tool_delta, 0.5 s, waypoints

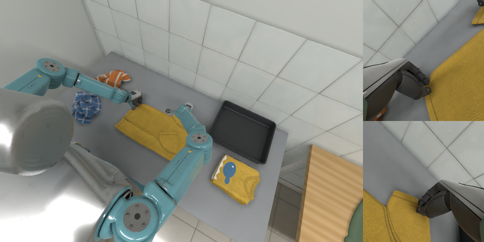R 93 895 530, 0 100 1, 45 -1 89, 2, tips 15 38 125, 21 55 126, 4 55 126. L -211 896 599, 1 100 0, -45 0 -89, 7, tips 15 -35 124, 21 -56 126, 4 -57 125. Base. Camera 1692, 6 88 47, 100 -7 0

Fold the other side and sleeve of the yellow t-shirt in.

R500498505501500500498t501517495i499486495m501490497 L500502504499500500493t500492501i500509499m500509500 B500500500
